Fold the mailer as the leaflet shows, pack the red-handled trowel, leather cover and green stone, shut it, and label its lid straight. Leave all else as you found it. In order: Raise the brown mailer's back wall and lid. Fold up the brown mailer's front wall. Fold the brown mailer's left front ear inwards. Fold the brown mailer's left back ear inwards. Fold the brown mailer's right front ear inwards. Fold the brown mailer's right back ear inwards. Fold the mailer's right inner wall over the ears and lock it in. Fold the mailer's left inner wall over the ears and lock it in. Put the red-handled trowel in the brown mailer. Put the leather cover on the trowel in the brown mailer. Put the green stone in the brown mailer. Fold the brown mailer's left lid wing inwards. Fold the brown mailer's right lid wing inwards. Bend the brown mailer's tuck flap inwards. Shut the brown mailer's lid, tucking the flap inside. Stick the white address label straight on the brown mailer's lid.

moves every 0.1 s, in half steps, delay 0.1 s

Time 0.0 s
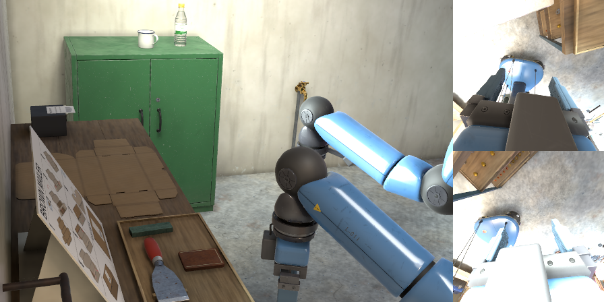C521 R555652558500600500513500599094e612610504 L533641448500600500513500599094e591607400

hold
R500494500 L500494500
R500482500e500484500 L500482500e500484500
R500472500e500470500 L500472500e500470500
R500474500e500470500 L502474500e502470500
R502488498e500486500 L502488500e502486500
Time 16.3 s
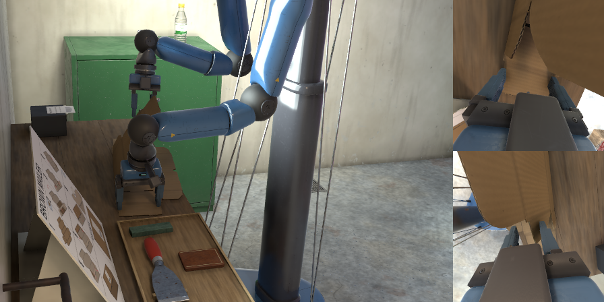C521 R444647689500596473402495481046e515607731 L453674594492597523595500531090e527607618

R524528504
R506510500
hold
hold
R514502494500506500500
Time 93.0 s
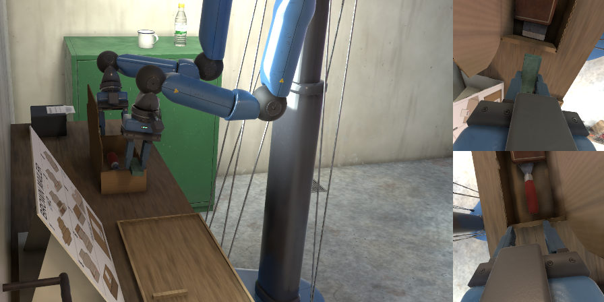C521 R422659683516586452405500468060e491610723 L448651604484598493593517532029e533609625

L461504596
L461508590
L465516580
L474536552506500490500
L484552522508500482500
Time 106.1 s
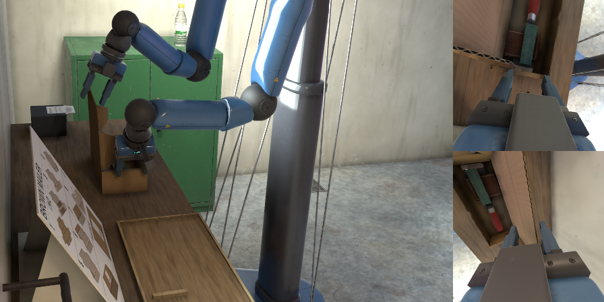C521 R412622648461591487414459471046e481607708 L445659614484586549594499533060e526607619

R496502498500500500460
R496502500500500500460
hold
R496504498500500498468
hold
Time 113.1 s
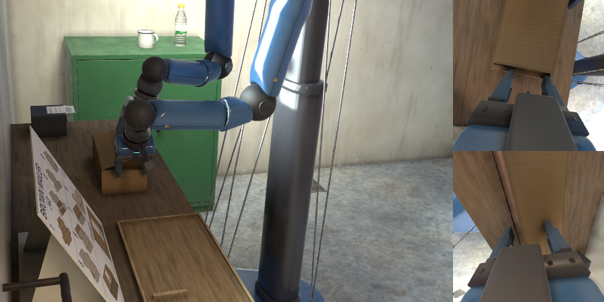C521 R437657657470595490410468470067e498609729 L445659614484586549595499533060e526607619

R510524502
R504520500
R500518500
R498512500
R498506500
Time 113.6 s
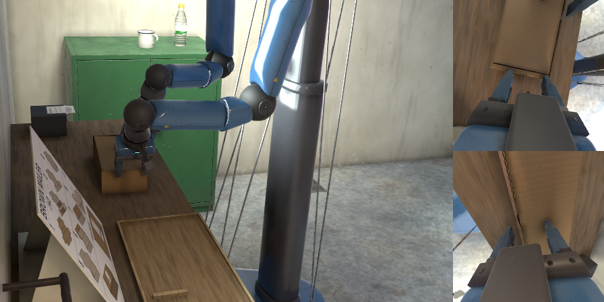C521 R439662658470595490410468470066e499609731 L445659614484586549594499533060e526607619

hold
hold
R502476502 L502494496
R500452506500500500464 L504470492492498502460
R466456524494498508500 L490462506476498502460
R432476548490496514500 L478472524460500500460
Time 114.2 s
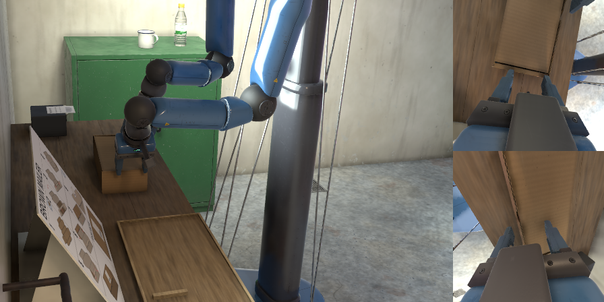C521 R439657658470595490410468470066e500609732 L445656613484587547594499534060e527608620

R418486561488494518500 L470476534452500502460
R414486561486494520500 L470478534452500500460
R412488561488496520500 L470480532454500500472
R412488559488496520500 L470482528458500500500
R414488559488496520500 L482488516474500500500
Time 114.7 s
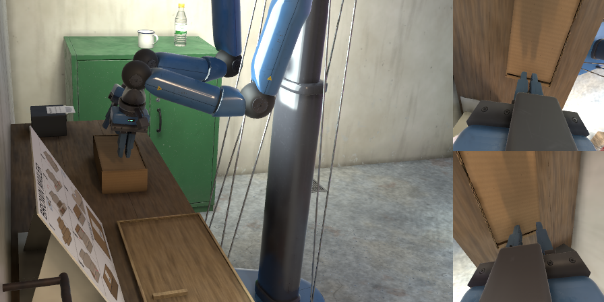C521 R418651674457587478418452470030e508608733 L438649621484598507594513531002e526607626

R416488561488496520500
R428492568488496520500
R443496580488496520500 L500500500500500500500
R457502590488496516500
R467508598486496512500
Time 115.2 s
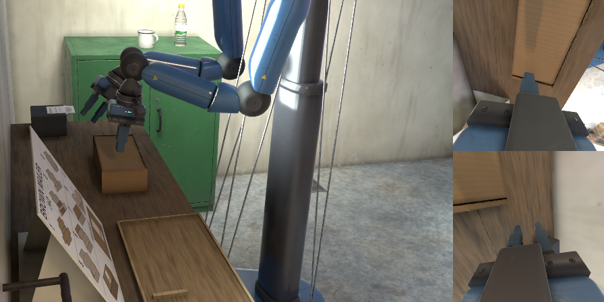C521 R397649692444575465429435474030e509608726 L436648623484599495594517529000e523607628

R471512600486496512500 L500502500
R471512600486496516500
R471512596488496524500
R473514590492496528500
R473518582494496522500
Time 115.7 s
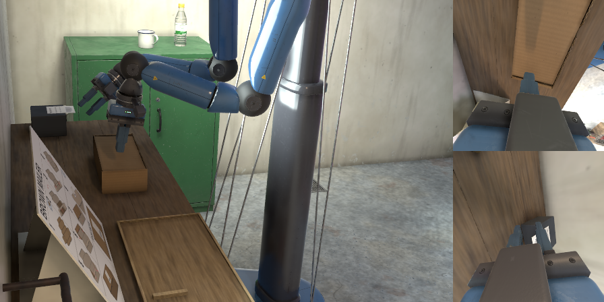C521 R389652719435560453441421480030e502609721 L436648623484599495594517529000e523607628

R474520570492498514500
R484512540496500508500
R496504512
hold
R502498498500500500500
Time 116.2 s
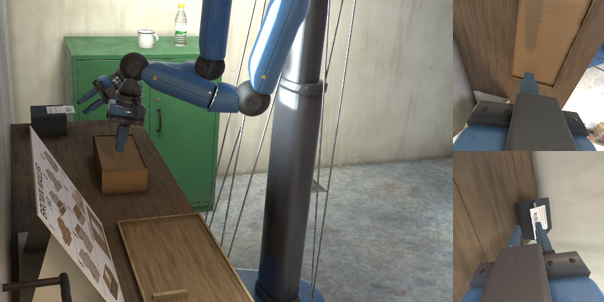C521 R383656734430549449452414484030e493610725 L436648623484599495594517529000e523607628

hold
hold
hold
hold
L502498500
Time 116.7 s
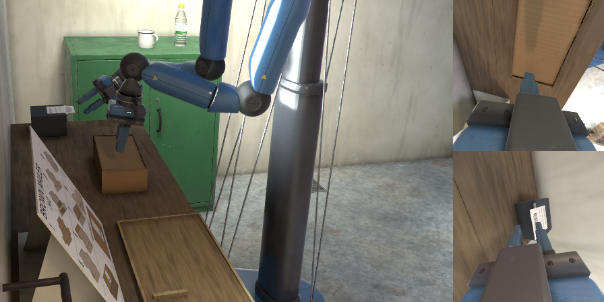C521 R384656734429549449452414484030e493610725 L436648623484599495594517529000e523607628

R502498502 L504498502
hold
L502500500
hold
hold
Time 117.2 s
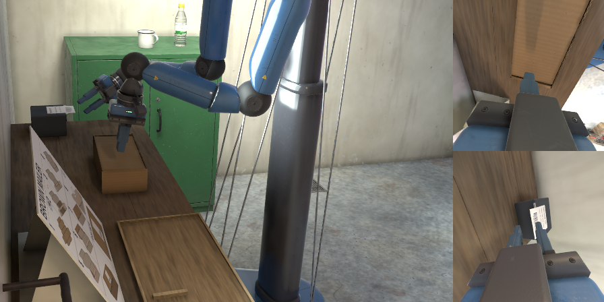C521 R384655734430549449452414484030e493610725 L436648623484599495594517529000e524607628

R484500492
R466500484
R464500484
R470502490500500502470
R478500494
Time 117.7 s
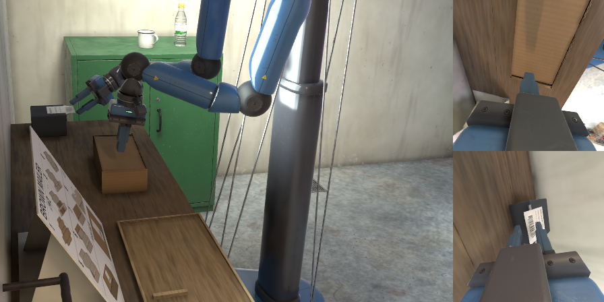C521 R377655731429549448452414484030e489609726 L436648623484599495594517529000e524607628

R486500494
hold
hold
hold
hold
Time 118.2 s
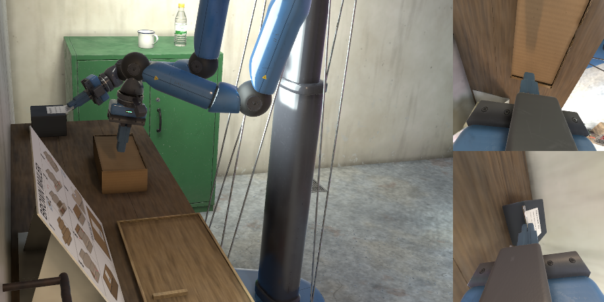C521 R374654730429547448454413484000e487609727 L436648623484599495594517529000e524607628

hold
R504506502
R506500502
R506488502
R508472502
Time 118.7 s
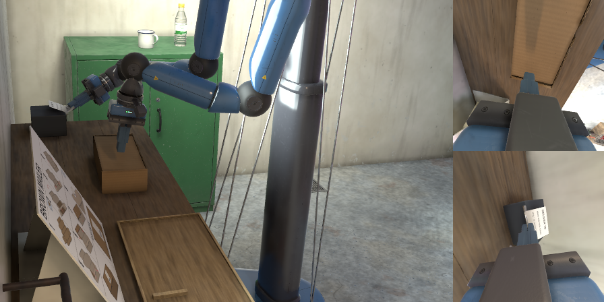C521 R375654730429548448453413484000e487609727 L436648623484599495594517529000e524607628

R510460504
R510448504
R510444502
R508466500
R502490500
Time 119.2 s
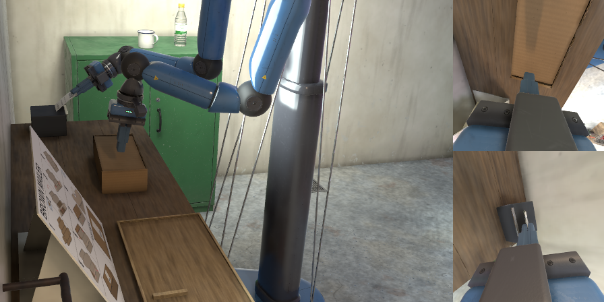C521 R377642731429548449453413484000e490610726 L436648623484599495594517529000e524607628

hold
hold
R514498460
R525498418
R531500404
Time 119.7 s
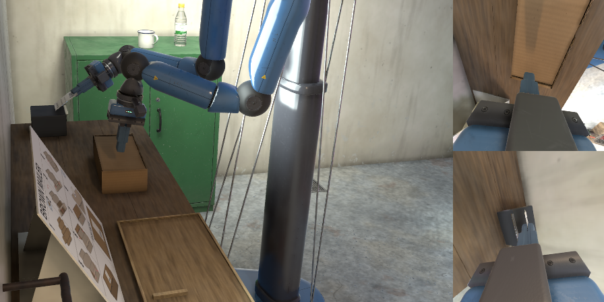C521 R379642725429548449453413484000e493610724 L436648623484599495594517529000e524607628

R531498404500500498500
R531498406498500492500
R531500408498500490500
R533500412498500498500
R539500416500500510500
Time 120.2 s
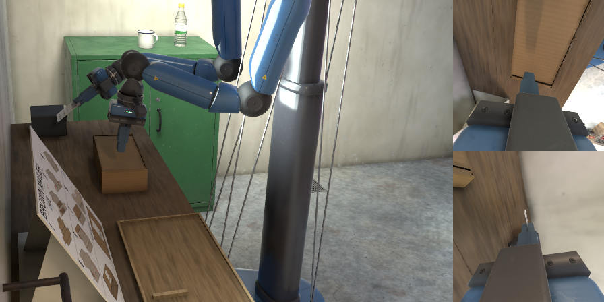C521 R388642698431552449448416484000e507609722 L436648623484599495594517529000e524607628

R547500424
R552498434500500504500
R556498442
R560502444498500500500
R562502446
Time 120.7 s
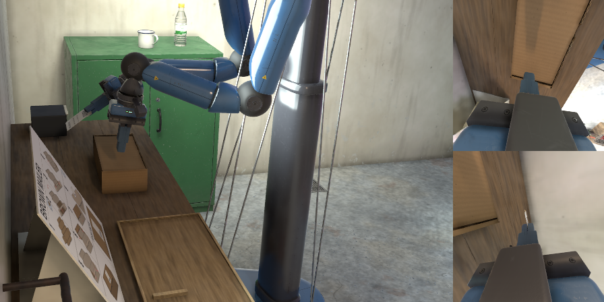C521 R402642679429549450452414484000e520606730 L436648623484599495594517529000e524607628

R564502448
R564500448
R564500448
R564500448
R564500448500502498500
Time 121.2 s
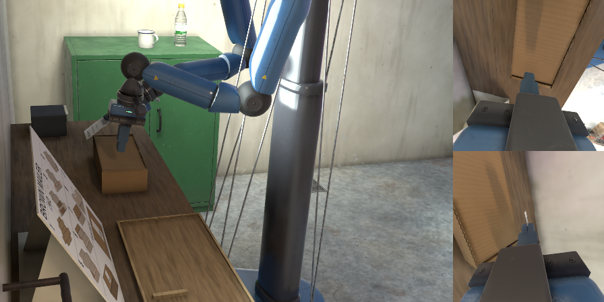C521 R420642665429548449453413484000e522603745 L436648623484599495594517529000e524607628

R564502448
R558500452498500500500
R536500470
hold
R500498498500500500500
